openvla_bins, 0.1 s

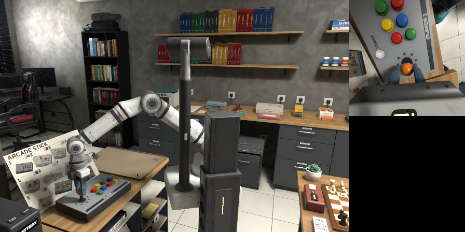R -424 342 1153, 0 96 27, 79 16 -59, 32. Base. Camera 1533, 0 -96 -27

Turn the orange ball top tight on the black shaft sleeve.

128 128 128 128 137 131 2 128 128 128
